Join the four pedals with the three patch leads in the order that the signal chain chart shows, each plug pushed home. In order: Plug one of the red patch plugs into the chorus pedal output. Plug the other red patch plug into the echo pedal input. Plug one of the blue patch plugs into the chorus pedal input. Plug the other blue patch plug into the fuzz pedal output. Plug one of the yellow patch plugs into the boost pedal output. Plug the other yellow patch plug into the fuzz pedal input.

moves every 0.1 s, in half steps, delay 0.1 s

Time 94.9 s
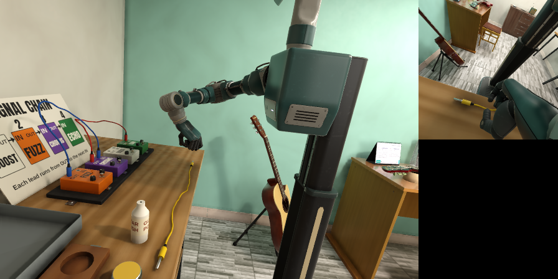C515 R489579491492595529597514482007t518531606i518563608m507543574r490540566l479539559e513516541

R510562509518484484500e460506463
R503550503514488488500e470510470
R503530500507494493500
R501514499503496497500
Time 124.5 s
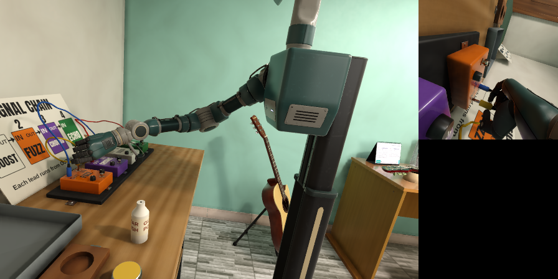C515 R398578431409541495505500400009t518530606i518564608m506543573r490540565l478539559e503545508

Rt501505498i501494498m500500497r500500497l501501498
Rt500499500i500499500m500501500r499500500l501500500
Rt500500501i500499501m500500501r500500501
Rt499502502i500497502m500500502
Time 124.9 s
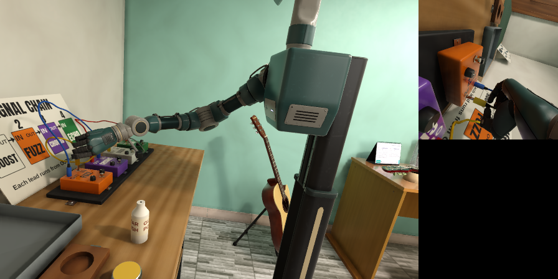C515 R398574431409541495505500400004t518533605i518561607m506544573r490540565l479539559e503545508

hold
Rt500504500i501495500
Rt500504500i500495500
Ri500495500
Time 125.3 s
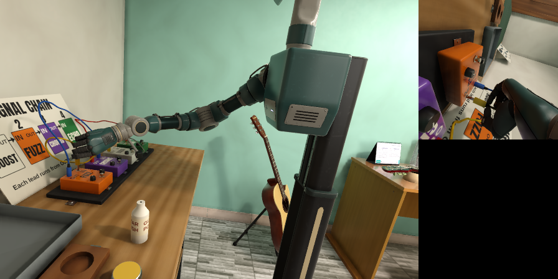C515 R398574431409541495505500400000t517535607i519557608m506543574r490540566l479539559e503545508

Rt500500499i500498499
Rt501505496i501494495m500500498r500500498l500501499
Rt502513492i503487491m500500497r500500497l500500497
Rt502514492i503486492m500500497r500500497l501500497
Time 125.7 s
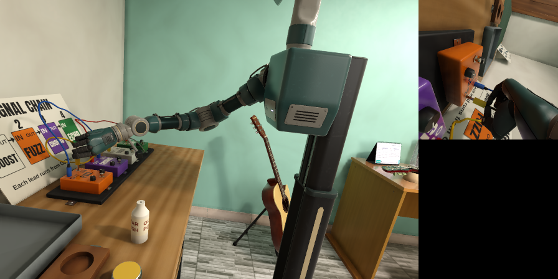C515 R398574431409541495505500400000t517536606i519554608m506543573r490540566l479539559e503545508

R503500497m500500497r500500497l501501497
R504512498t501510495i502490494m500500497r500500497l501501498
R504524498t501507497i502493496m500500497r500500497l500500498
R506534500t501507496i501492495m500500497r500500497l500500498
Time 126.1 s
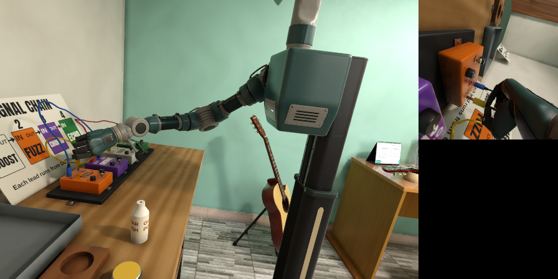C515 R398574431409540495505499400000t518537606i520554608m507543569r490540561l479540555e503545508

R504540501t501509495i501491494m500500497l500500498
R504544501t501510495i502489494m500500497r500501497l500501498
R503546503t502511494i502488493m500500497
R503532503t501513493i501487492m500501498l500501499
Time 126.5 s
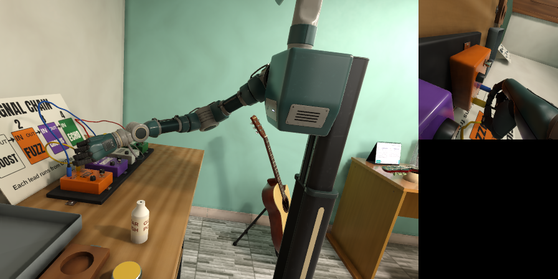C515 R398579431408540495505498400000t517537606i519554608m507543565r490540558l479540552e502545507

Rt502514492i503486491r499501499l500501499
Rm500501499
Rr500501499
R503528503t502512494i502488493r500502499
R504514501t502509496i502490495
R504502501t501507497i501492496
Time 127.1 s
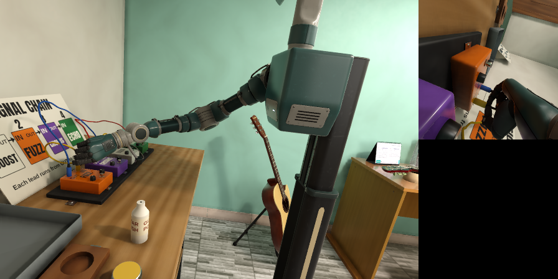C515 R398579431408539495505498400000t517537606i519554608m507545563r490542556l478542551e502544507

R504492501t501505498i501494497
R504482501t501504498i501495497
R503478500t501503499i501496498m500500501r500500501
Rt500502499m500500502r500499502l500500502
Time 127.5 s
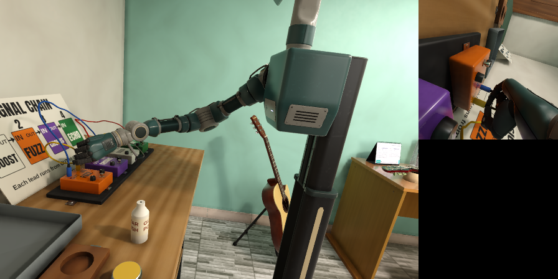C515 R398579431409542495505500400000t518537606i519554608m507545563r490543556l478542551e503545508

Rm500499503r500499503l501499502
Ri500497499m500499504r500499503l501499503
Rm500499504r500499503
Rt499501500l500499502
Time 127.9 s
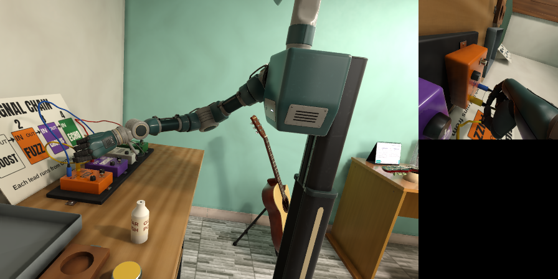C515 R398577431409541496505500400000t519537606i519554608m507544566r490542559l479541553e503545508

Ri500498499m500500502r500500502
Rt499499500i500500499m500500502r500500502l500500502
Rt499496500i499506499m500501503r500499503l501499502
Rt499494501i499509499m499501504r500498503l501499503
Ri499508500m500500502r500499503
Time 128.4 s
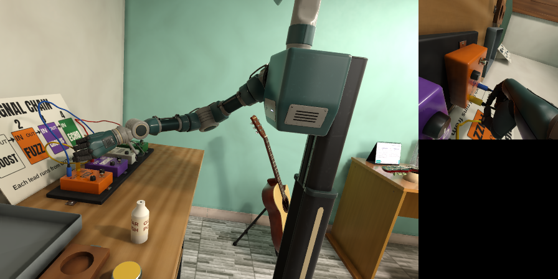C515 R398576431409541496505499400000t518536606i519556608m507543570r490541563l479540557e503545508

Rt500497500m500500502l500500502
Ri500501500m500500502
R507500495
R511498497
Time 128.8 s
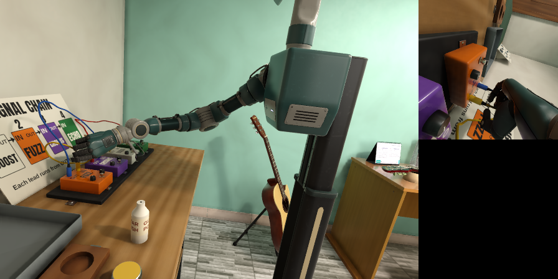C515 R398576431409541496505500400007t518531607i518563608m506544573r490540566l479539559e503545508

R528494499
R545490501e536530511
R562480500e547536516
R572466501e552532521
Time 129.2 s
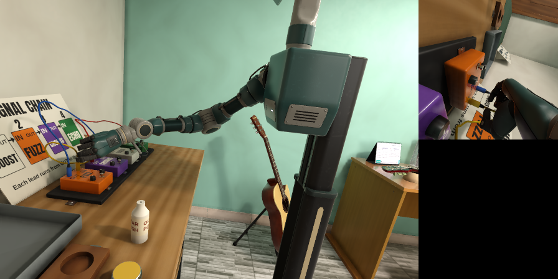C515 R402576431409541495505500400007t518531607i518563608m506544574r490540566l479539559e507549510

R578448504e551524525
R579434505
R577424503
R572420501
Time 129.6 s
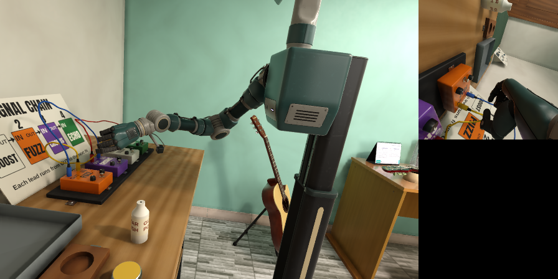C515 R419565432409541495505500400007t518531607i518563608m506544574r490540566l479539559e518554515

R571416500
R569418501
R562424500
R551436501
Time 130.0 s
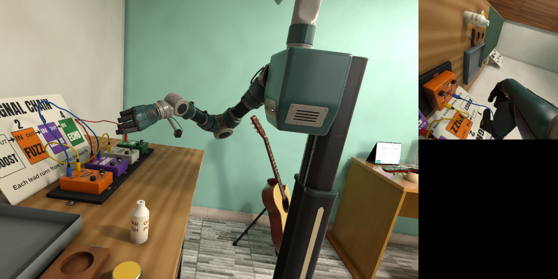C515 R434548433409541495505500400007t518531607i518563608m506544574r490540566l479539559e522554520

R540450498
R527464498
R515480498
hold
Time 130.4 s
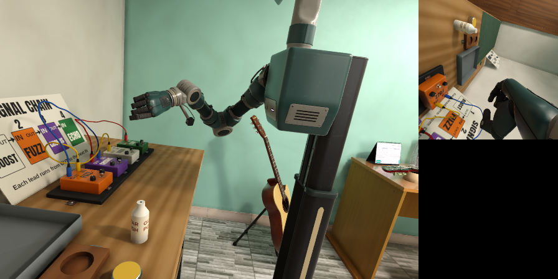C515 R443537433409541495505500400007t518531607i518563608m506544574r490540566l479539559e521551522

hold
hold
hold
hold
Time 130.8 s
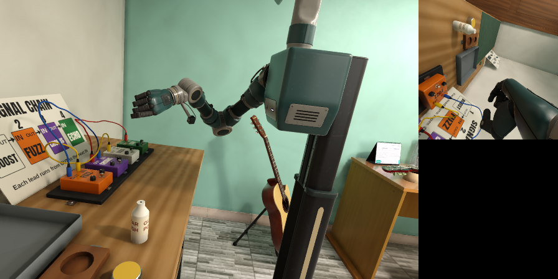C515 R443537434409541495505500400007t518531607i518563608m506544574r490540566l479539559e521551522

hold
hold
hold
hold
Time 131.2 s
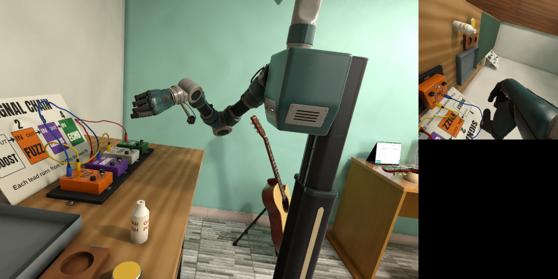C515 R443537433409541495505500400007t518531607i518563608m506544574r490540566l479539559e521551522

done
